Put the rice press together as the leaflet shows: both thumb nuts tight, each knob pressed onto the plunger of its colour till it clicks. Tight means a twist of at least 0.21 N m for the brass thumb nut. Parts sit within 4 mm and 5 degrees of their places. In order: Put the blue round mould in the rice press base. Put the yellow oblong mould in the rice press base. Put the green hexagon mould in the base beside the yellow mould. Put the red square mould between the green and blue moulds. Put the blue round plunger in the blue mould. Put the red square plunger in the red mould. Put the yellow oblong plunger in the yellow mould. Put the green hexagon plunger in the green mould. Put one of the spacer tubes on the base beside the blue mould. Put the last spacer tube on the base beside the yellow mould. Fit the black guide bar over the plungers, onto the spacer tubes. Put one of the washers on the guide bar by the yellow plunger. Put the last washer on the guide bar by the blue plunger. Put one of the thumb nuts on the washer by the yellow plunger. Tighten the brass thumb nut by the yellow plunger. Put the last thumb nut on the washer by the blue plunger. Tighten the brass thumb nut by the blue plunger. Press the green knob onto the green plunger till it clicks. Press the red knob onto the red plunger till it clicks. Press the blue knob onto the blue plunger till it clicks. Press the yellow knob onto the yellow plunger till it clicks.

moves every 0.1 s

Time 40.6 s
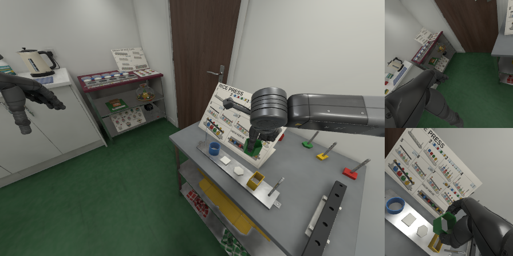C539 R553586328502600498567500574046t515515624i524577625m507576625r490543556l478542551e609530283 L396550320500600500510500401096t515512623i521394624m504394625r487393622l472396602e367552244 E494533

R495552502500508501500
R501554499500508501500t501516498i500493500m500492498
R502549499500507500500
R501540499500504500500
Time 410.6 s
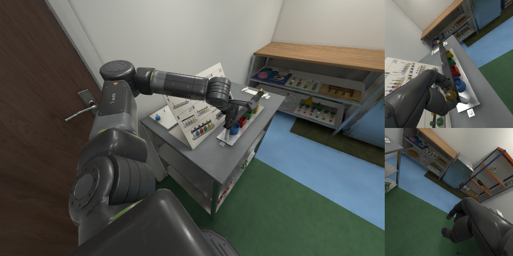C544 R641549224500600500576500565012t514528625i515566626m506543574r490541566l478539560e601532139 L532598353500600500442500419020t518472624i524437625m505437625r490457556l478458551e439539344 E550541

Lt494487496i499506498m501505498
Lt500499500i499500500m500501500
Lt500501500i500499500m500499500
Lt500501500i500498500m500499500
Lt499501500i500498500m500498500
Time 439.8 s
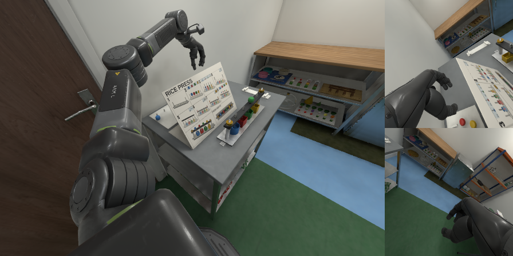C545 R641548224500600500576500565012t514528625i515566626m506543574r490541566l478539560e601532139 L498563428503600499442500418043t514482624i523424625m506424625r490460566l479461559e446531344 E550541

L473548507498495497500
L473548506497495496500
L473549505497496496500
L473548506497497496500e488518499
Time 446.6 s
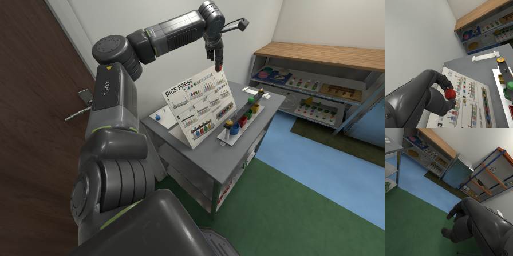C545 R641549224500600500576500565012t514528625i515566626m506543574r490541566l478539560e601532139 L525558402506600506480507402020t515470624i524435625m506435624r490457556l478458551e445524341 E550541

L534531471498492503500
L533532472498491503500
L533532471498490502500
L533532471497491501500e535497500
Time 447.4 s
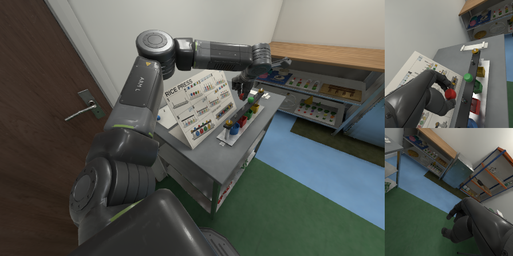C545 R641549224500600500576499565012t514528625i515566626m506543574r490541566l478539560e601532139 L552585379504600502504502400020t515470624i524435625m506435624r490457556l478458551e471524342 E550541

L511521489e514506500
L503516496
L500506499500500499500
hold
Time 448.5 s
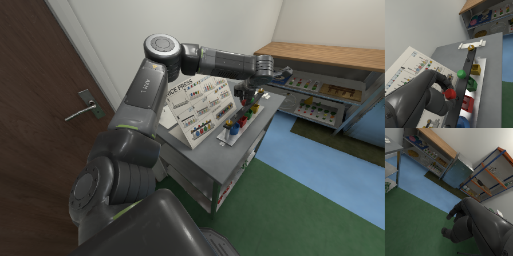C545 R641549224500600501576500565012t514528625i515566626m506543574r490541566l478539560e601532139 L554591378506600502505502400020t515470624i524435625m506435624r490457556l478458551e475526343 E550541

hold
hold
L499502499500500499500
L499505499
L499508499
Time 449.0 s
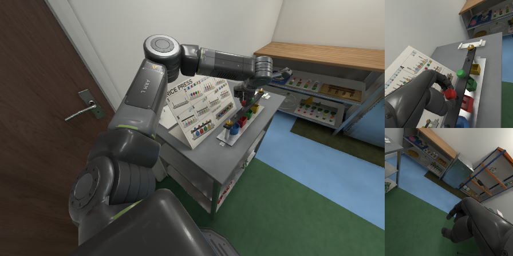C545 R641549224500600501576499565012t514528625i515566626m506543574r490541566l478539560e601532139 L554592378506600502505502400020t515470624i524435625m506435624r490457556l478458551e475527343 E550541

L499508500
L499508500t503477492
L499507499
hold
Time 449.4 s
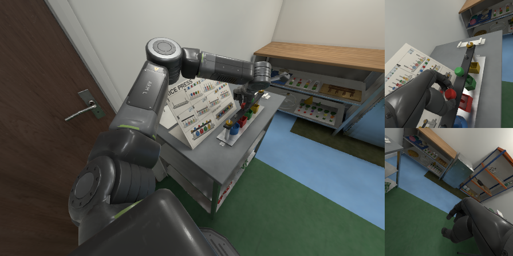C545 R641549224500600500576500565012t514528625i515566626m506543574r490541566l478539560e601532139 L554595378506600502505502400020t515470624i524435625m506435624r490457556l478458551e475529343 E550541

L499500500
hold
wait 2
L499501500t505469487i497519493m500514494
L499504500t505467485i497520492m500515493
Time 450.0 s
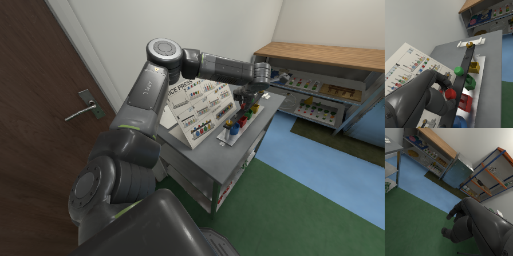C545 R641549224500600501576499565012t514528625i515566626m506543574r490541566l478539560e601532139 L554596378507600503505502400020t515470624i524435625m507435624r490457556l478458551e475529343 E550541

L499506500t505469487i497518493m499514494
L499508500500500500500t505468486i497519493
L499510500t505466485m499515494
L498512500i497520492
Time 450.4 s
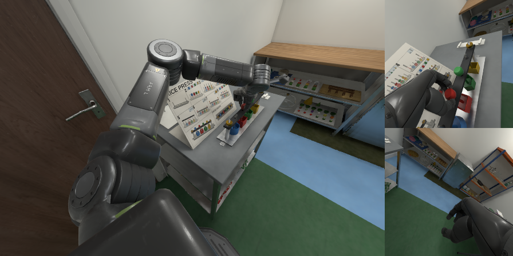C544 R641549224500600501576499565012t514528625i515566626m506543574r490541566l478539560e601532139 L555596378507600504505503400019t514469623i524435625m506435624r490457556l478458551e476530344 E550541

L498512500
Lt505466484i497518493m499516493
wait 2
L498507500
L498502500
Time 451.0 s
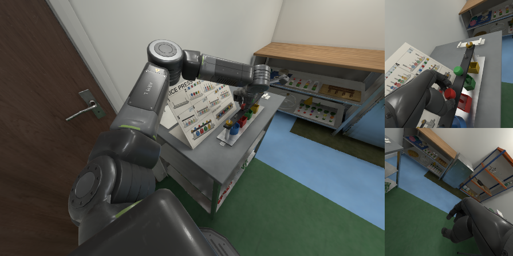C544 R641549224500600501576499565012t514528625i515566626m506543574r490541566l478539560e601532139 L555597378507600504505503400019t514469623i524435625m505435624r490457556l478458551e476530344 E550541

L498498500
L499494500
L499497500
L499500500t504473489i498515495m501512495l500500499
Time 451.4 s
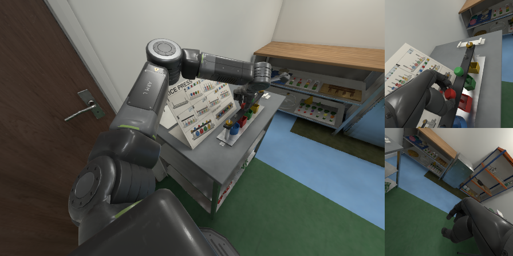C545 R641549224500600500576500565012t514528625i515566626m506543574r490541566l478539560e601532139 L554595378506600503505502400019t514469623i524435625m505435624r490457556l478458551e475529343 E550541

L498502499t504477492i498513496m501511496
hold
L499500500
hold
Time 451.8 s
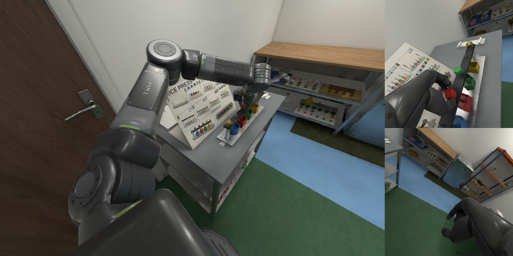C545 R641549224500600501576499565012t514528625i515566626m506543574r490541566l478539560e601532139 L554596378507600503505502400020t514470623i524435625m506435624r490456555l478458550e475530344 E550541

hold
Lt502488496i499507498m500506498
Lt500499500i500501500m500501500
Lt500501500i500499500m500499500
Lt500501500i500498500m500498500
Lt500501500i500498500m500498500
Lt500502500i500497500m500497500
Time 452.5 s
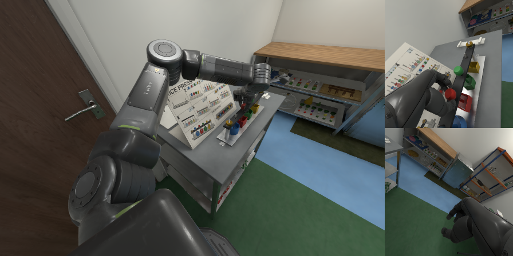C545 R641549224500600501576500565012t514528625i515566626m506543574r490541566l478539560e601532139 L554596378506600503505502400025t514472624i524432625m506432625r490456555l478458550e475530344 E550541

Lt500507500i500494500m500494500r500502504l501502502
Li499496500m500496500r500501504l501502505
Lt501505500m500497500r500502506
Lr500501504l500501506
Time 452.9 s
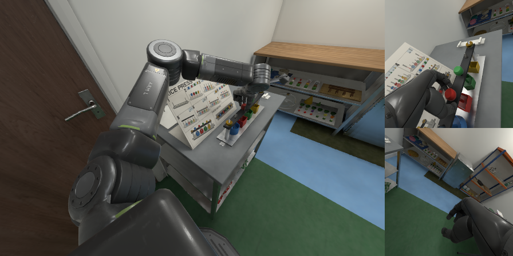C545 R641549224500600500576499565012t514528625i515566626m506543574r490541566l478539560e601532139 L554596378506600503505502400037t515479624i524428625m506428625r490459561l479460555e475530344 E550541

Lr500500503
Lr500500502l500500503
Lr500500502l501500502
hold
Lr500500502
L499498500r500501501
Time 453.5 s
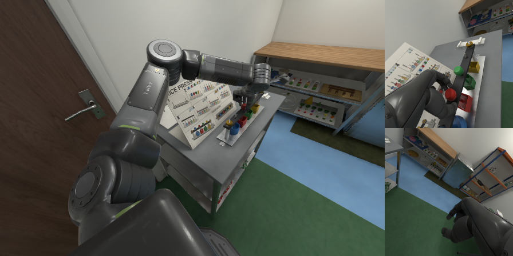C545 R641549224500600501576499565012t514528625i515566626m506543574r490541566l478539560e601532139 L554596378506600503505502400037t515479624i523428625m506427625r490459565l479461560e475530344 E550541

L499492500r500501501e500494498
L499486500
L499484499
L499487499
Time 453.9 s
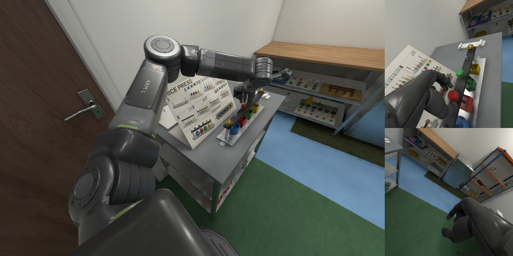C545 R641548224500600501576499565012t514528625i515566626m506543574r490541566l478539560e601532139 L554592378507600503505502400037t515479624i523428625m506427625r490460566l479461560e475527343 E550541

L499491500
hold
hold
hold
R498495500e503504502 L499496499e497510504
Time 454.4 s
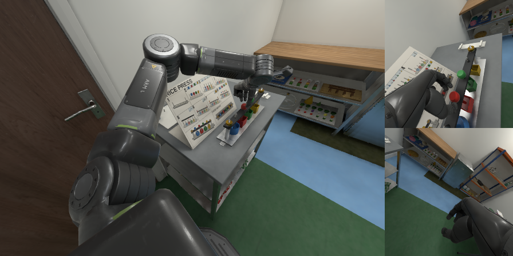C545 R641549224500600501576499565012t514528625i515566626m506543574r490541566l478539560e601532139 L554590378507600503505502400037t515479624i523428625m506427625r490460566l479461560e474526343 E550541

R497487499e507507505 L499488498e494526510
R497480499e509505509 L498480499501500499500e493536509
R498478500e508501510 L498478501e497536505
R499482500e507501511 L498483501500500500500e503536500
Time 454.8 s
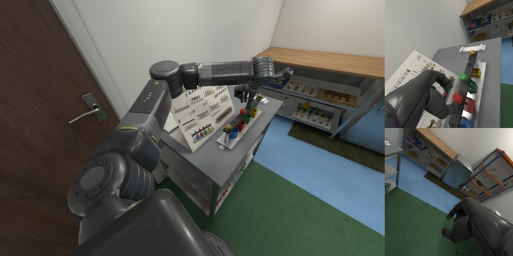C544 R642548226500600501576499565012t514528625i515566626m506543574r490541566l478539560e606540144 L557589379507600504505503400037t515479624i523428625m506427625r490460566l479461560e475545348 E550541

R501490500e507507511 L499493501e508540497
R501497501e506509509 L499500501e508536496
Re503507504
hold
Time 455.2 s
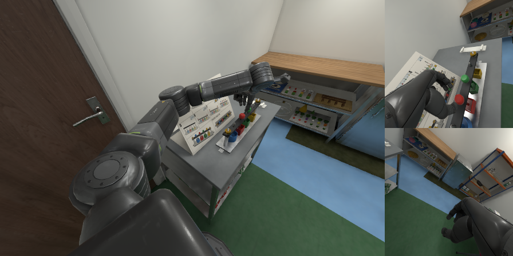C543 R644550227500600500576500565012t514528625i515566626m506543574r490541566l478539560e609546148 L558592381507600503505502400037t515479624i523428625m506427625r490460566l479461560e478562348 E550541

L499498499500500500500
hold
L497498500500499500500t500503500i500497500m500497500
L488493505500496499500
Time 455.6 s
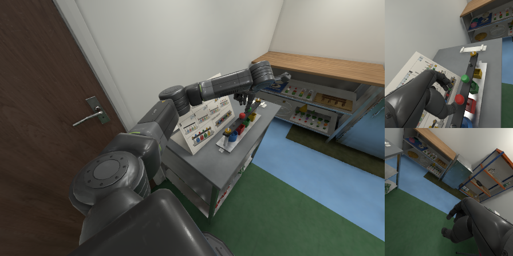C543 R644550227500600500576499565012t514528625i515566626m506543574r490541566l478539560e609546148 L558591381507600503505502400038t515480624i523427625m506426625r490460566l479461560e478561348 E550541

R499499500 L476485512500492499500
L464477517500488499500
L458472519500485499500
L454468520501483499500
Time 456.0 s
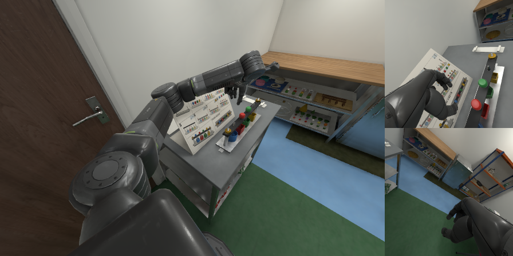C543 R644550227500600500576499565012t514528625i515566626m506543574r490541566l478539560e609546148 L545583387508600504521503402043t515482624i523425625m506424625r490460566l479461560e471559349 E550541

L454468519501482499500
L455467518500481500500e483483501
L455468517500481501500e483476500
L454469516500481501500e480466499
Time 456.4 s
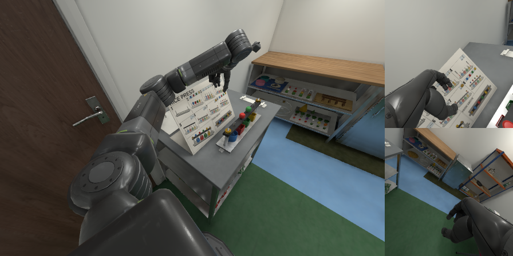C543 R644550227500600500576499565012t514528625i515566626m506543574r490541566l478539560e610546148 L529571394507600506543503410043t515482624i523425625m506424625r490460566l479461560e463551349 E550541

L452472516499481501500e475461497
L451478516498481500500e476465493
L449481516498481500500e478469493
L445491516497481500500e478480494
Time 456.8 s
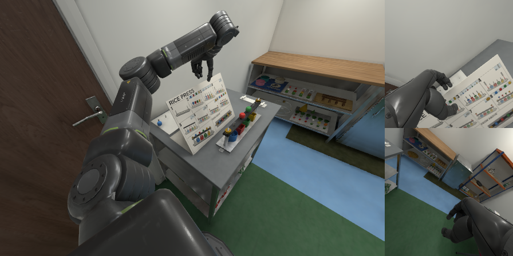C543 R644550227500600500576500565012t514528625i515566626m506543574r490541566l478539560e610546148 L506560402504600506569501427043t515482624i523425625m506424625r490460566l479461560e453537347 E550541

L445498515497481500500e478487494
L447508512497482500500e477494494
L450515508498482501500e477498494
L454525503499482502500e478506496
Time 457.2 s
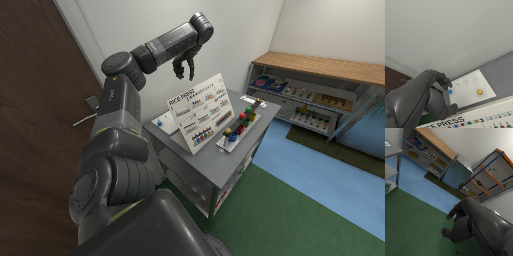C543 R644550227500600500576499565012t514528625i515566626m506543574r490541566l478539560e610546148 L484563407503600503586499448043t515482624i523425625m506424625r490460566l479461560e444534344 E550541

L457533499499482502500e478510496
L462539496499482502500e481514497
L465543495499482502500e484516498
L467545494498482501500
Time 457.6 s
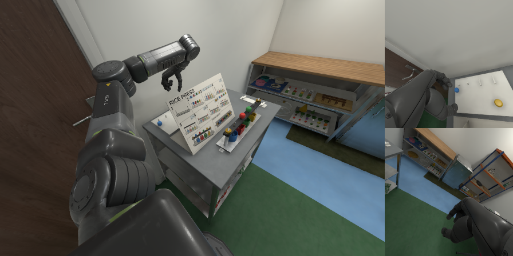C543 R644550227500600500576499565012t514528625i515566626m506543574r490541566l478539560e610546148 L467580406500600502596501473043t515482624i523425625m506424625r490460566l479461560e435539343 E550541

L467546495498481500500
L467547496499481500500
L468547497499481499500
L468546497499481498500
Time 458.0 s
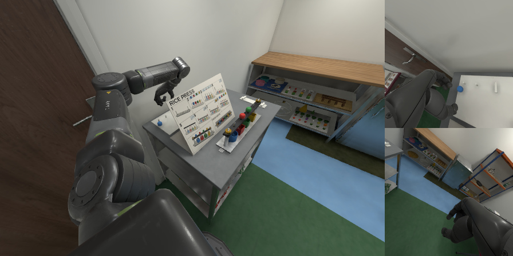C543 R644550227500600500576499565012t514528625i515566626m506543574r490541566l478539560e610546148 L453600404500600500600500500043t515482624i523425625m506424625r490460566l479461560e431547342 E550541

L468545496500481499500
L469544494500482500500
L472541494500484501500
L480533495500489501500e501505500
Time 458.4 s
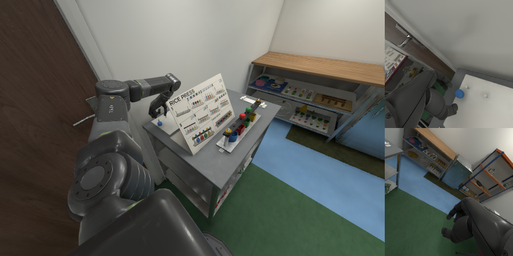C543 R644550227500600500576499565012t514528625i515566626m506543574r490541566l478539560e610546148 L441619402501600500597500526043t515482624i523425625m506424625r490460566l479461560e429552342 E550541

L490523497500495500500e503501501
L497512499500498500500e503500500
L499503499
hold
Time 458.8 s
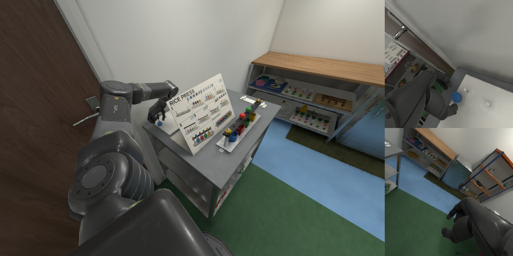C543 R644550227500600500576499565012t514528625i515566626m506543574r490541566l478539560e610546148 L438626402500600500595500531043t515482624i523425625m506424625r490460566l479461560e430553342 E550541

hold
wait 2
L502499499
hold
hold
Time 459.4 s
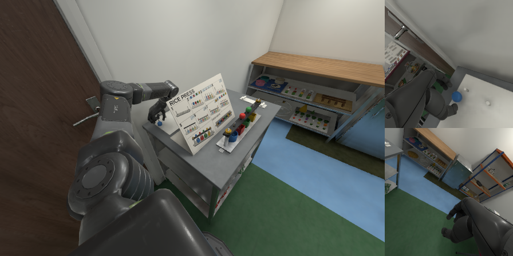C543 R644550227500600500576499565012t514528625i515566626m506543574r490541566l478539560e610546148 L438626401500600499595500531043t515482624i523425625m506424625r490460566l479461560e431553342 E550541

L500498499
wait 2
L500508501501500500500
L501516502
L501517502
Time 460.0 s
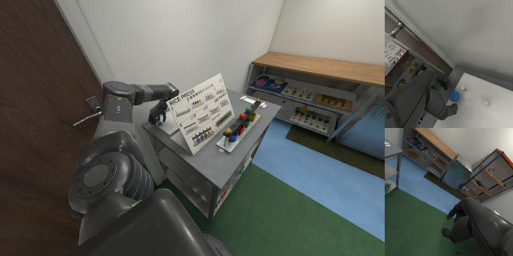C543 R644550227500600500576499565012t514528625i515566626m506543574r490541566l478539560e610546148 L438630402500600500595500531043t515482624i523425625m506424625r490460566l479461560e432553343 E550541

L501513501
L500507500
hold
hold
Lt500498500i500502500m500502500
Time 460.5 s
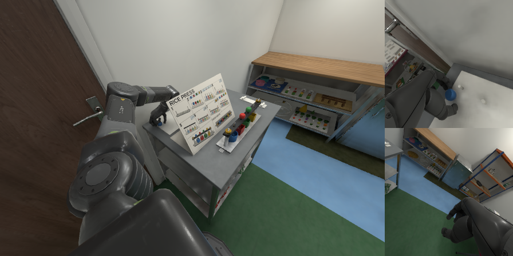C543 R644550227500600500576499565012t514528625i515566626m506543574r490541566l478539560e610546148 L438633402500600500595500531043t515482624i523425625m506424625r490460566l479461560e434555344 E550541

Lt500492500i500508500m500508500
L500499499t500489500i500512500m500511500
Lt500490500i500507500m500510500
Lt501493499i500503499m500503499r500500499l500500499
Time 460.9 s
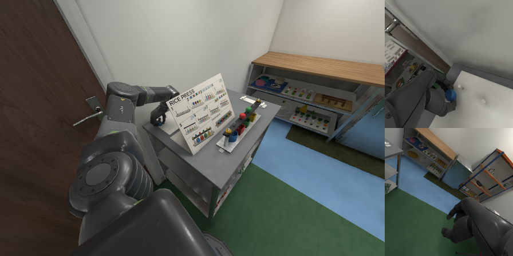C543 R644550227500600500576499565012t514528625i515566626m506543574r490541566l478539560e610546148 L438633402500600500595500531025t515474624i524434626m506434625r490460566l479461560e434555344 E550541

Lt502479493i499509496m500508496r500500497l500500498
Lt503469488i498515495m500513494l500500497
Lt502478492i498512496m500510496r500500497l501500497
L500497499t502478492i498514496m500512495r500500497
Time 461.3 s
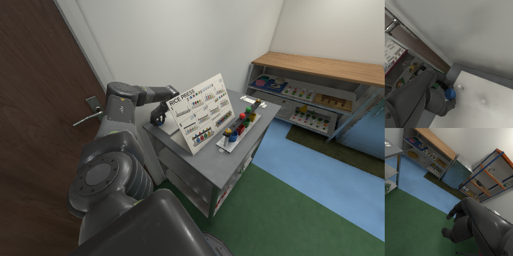C543 R644550227500600500576499565012t514528625i515566626m506543574r490541566l478539560e610546148 L438633402500600500595500531020t516469623i524434625m506434624r490460562l479461556e434555344 E550541

L500492499r500500497l501499498
L500485499t502477492i498515496m499513495r500500497l500500498
L500481499t502476491l500500498
L500481499t502475491r500499497l500500498
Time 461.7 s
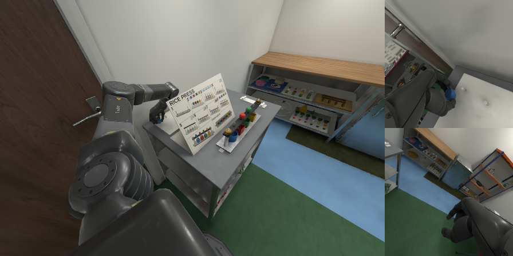C543 R644550227500600500576499565012t514528625i515566626m506543574r490541566l478539560e610546148 L438628402500600500595500531020t515469623i524435625m505435624r491460559l479461554e432553343 E550541

L501488500t502475490l500499498
L500495500
Lr499499499l500499499
L500499499
hold
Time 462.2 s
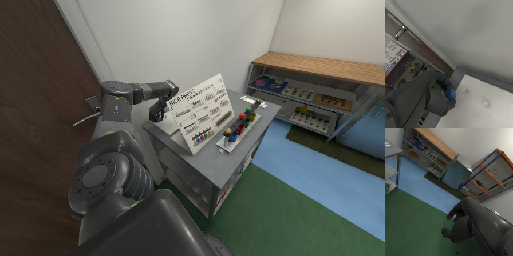C543 R644550227500600500576499565012t514528625i515566626m506543574r490541566l478539560e610546148 L438626402500600500595500531019t515469623i524435625m505435624r490459557l479459552e431553343 E550541

L504492500500502500500i497515495m500513495r500499499l500499499
L510480501500505499500
L518466502499509498500
L525457503499513498500
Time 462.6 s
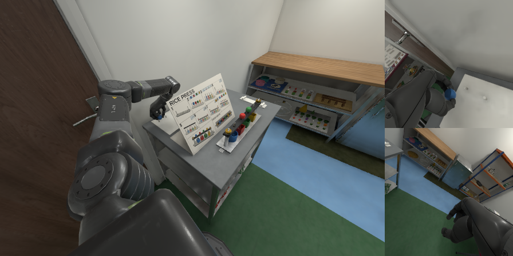C543 R644550227500600500576499565012t514528625i515566626m506543574r490541566l478539560e610546148 L442619403502600500597498524019t515469623i524435625m505435624r490458556l478458551e430551342 E550541

L530452502499515499500
Re501500500 L532451501500517500500e505485501
L532451501500517500500e507484501
L533451500501518500500e509483502
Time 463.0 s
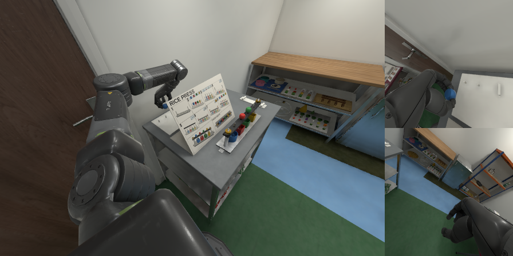C543 R644550227500600501576499565012t514528625i515566626m506543574r490541566l478539560e610546148 L455599404503600499600497501019t515469623i524435625m505435624r490458556l478458551e432546343 E550541

L534452498501518500500
L534452497502518500500
L533453496502518500500e511477500
L533453495503518499500e510473498
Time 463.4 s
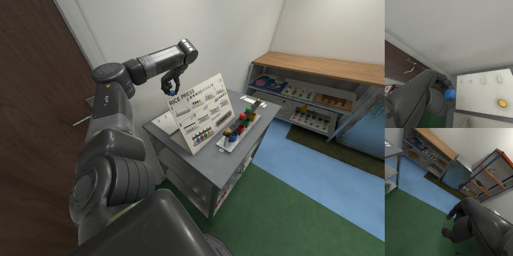C543 R644550227500600500576499565012t514528625i515566626m506543574r490541566l478539560e610546148 L469579403502600500597498474019t515469623i524435625m505435624r490458556l478458551e436538343 E550541

L534455493502518498500
L537458490502518497500
L541465487501517497500
L544477483500516498500
